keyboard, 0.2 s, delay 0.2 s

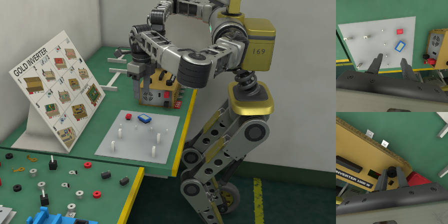R -30 616 1574, 0 100 0, -57 0 82, 25. L -74 574 1192, 0 100 0, 47 0 88, 50. Base. Camera 710, 2 48 88, 100 -3 0

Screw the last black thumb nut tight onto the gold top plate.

R> e23 x25
